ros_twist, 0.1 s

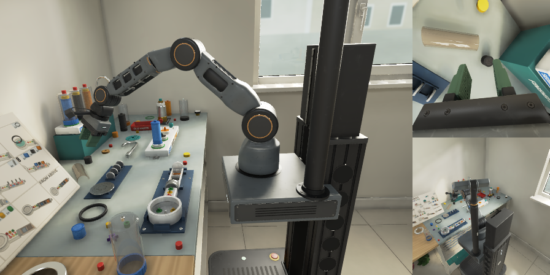R 683 -111 111, 52 5 -85, 69 -61 39, 39. Base. Camera 243 775 427, -1 -94 -35, -100 2 -4

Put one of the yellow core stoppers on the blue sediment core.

twist: {linear: {x: 0.154, y: 0.075, z: -0.056}, angular: {x: 0.83, y: -0.30, z: -0.96}}
gripper: {position: 0.039}
cmd_vel: {linear: {x: 0.000, y: 0.000}, angular: {z: 0.00}}
